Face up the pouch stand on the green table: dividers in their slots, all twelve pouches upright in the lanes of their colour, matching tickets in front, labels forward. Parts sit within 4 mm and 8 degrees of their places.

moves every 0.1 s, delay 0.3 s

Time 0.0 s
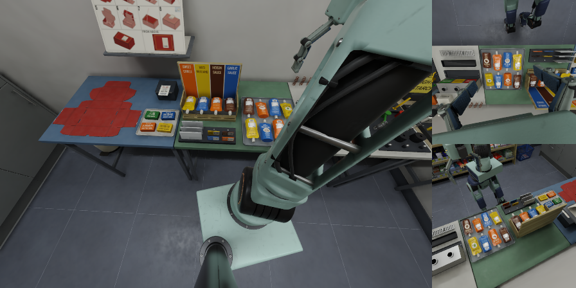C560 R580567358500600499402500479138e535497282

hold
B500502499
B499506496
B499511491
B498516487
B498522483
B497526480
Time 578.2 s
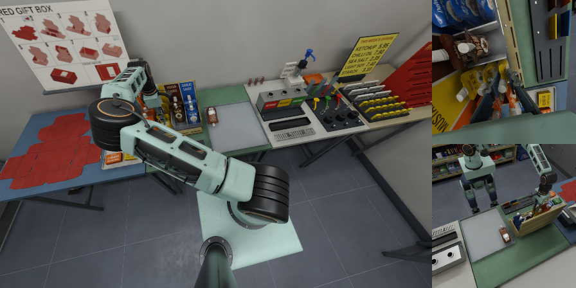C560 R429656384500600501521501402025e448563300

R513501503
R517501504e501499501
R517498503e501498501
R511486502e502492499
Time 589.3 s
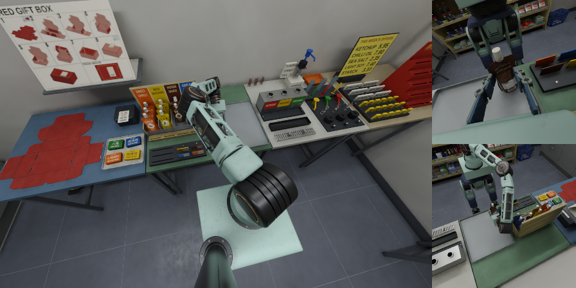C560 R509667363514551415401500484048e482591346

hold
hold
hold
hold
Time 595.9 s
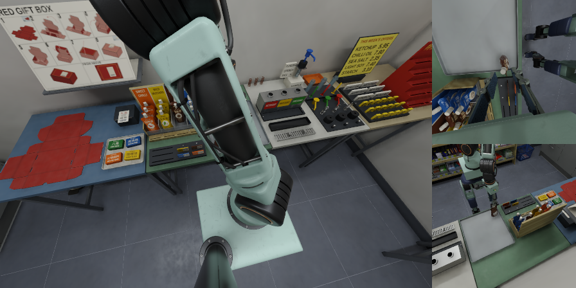C560 R508640359500600499539499408040e489510298

hold
hold
hold
R499504500
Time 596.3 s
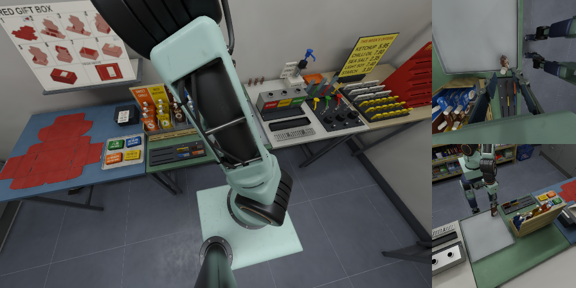C560 R508640359500600499540499408040e490510298

R499510499500499500500
R499519499500498500500
R499526500
R499532501500499500500
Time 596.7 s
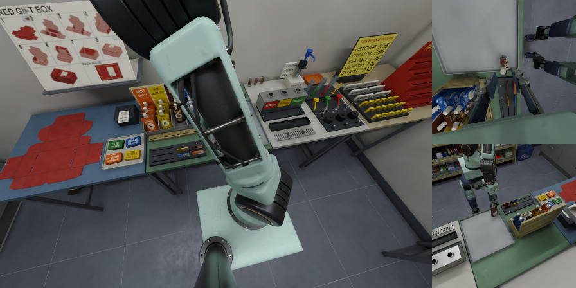C560 R508641359500600499540499408040e489510298

R499533501
R500530500
R500525500e502510518
R500515500e503506512
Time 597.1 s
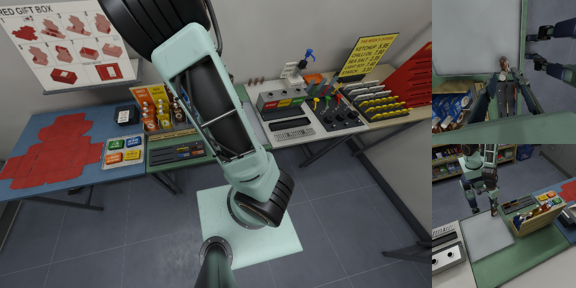C560 R508653359500600499542499409040e487515305

R500507500
R500503500
R500501500
hold
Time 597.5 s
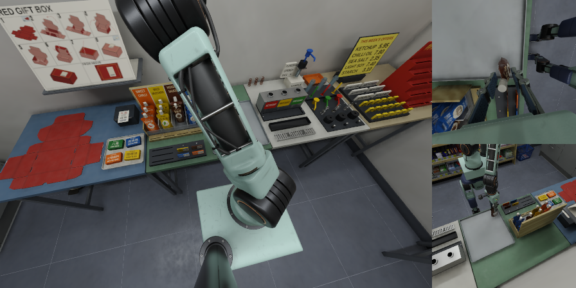C560 R508663359500600499542499409040e486521313

R500499500500500500470
hold
hold
hold
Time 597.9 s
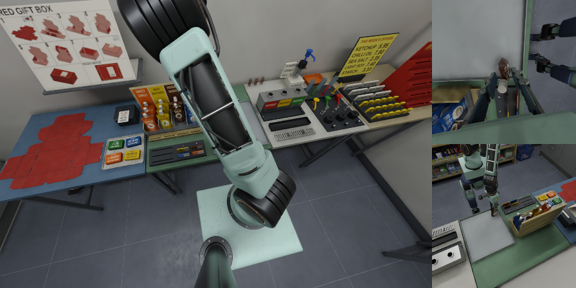C560 R508663359500600499542499409040e486521314

hold
hold
hold
R500497500
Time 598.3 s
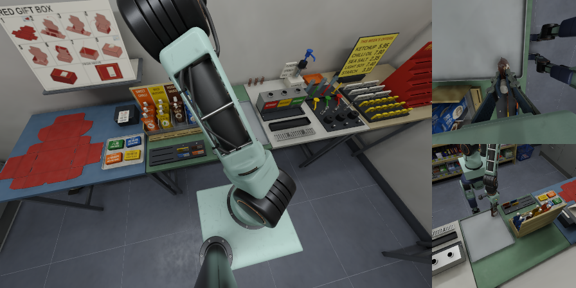C560 R508663359500600499542499409010e486521314

R500492500
R500482500
R500472500
R499461500
R496455501
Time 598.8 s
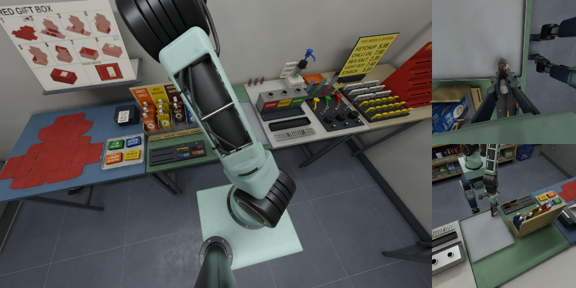C560 R508662359500600499542499409010e486520313

R485460503500501500500
R473471507500503500500
R460485511500504500500
R451495513500504500500
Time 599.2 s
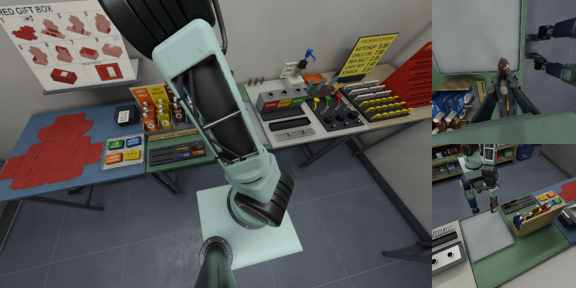C560 R507645359500600499542499409010e488512301

R446500514500505500500
R446500514500505500500
R448500514501505501500
R448500515501505501500
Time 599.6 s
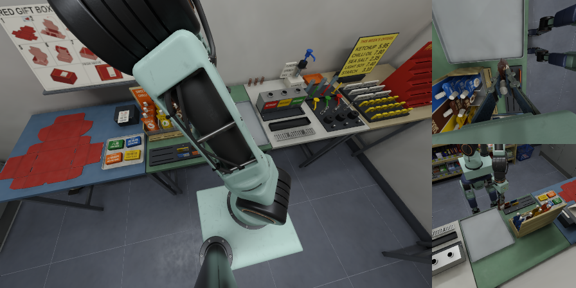C560 R491637363500600500537500407010e483513295

R448500516501505501500
R452500519500504501500
R465499525500504501500
R477499532501504501500
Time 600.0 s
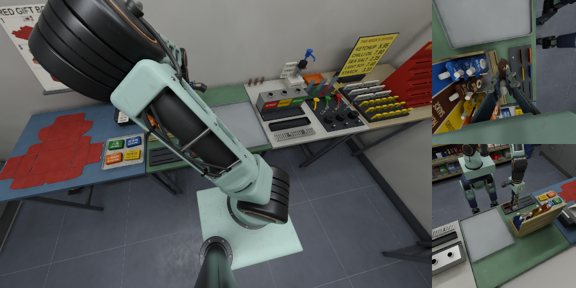C560 R467637370501600500530500405010e471522295

R487500529501504501500
R494500522
R497499515
R499499508
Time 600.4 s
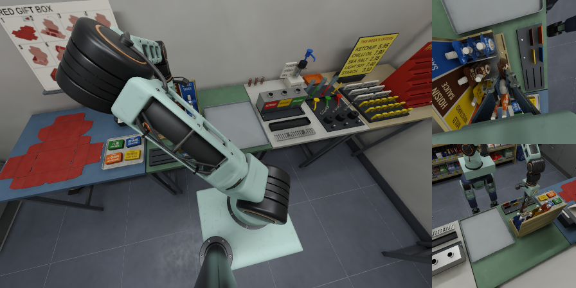C560 R451638381501600500523500403010e464533301

R500499503
hold
hold
hold
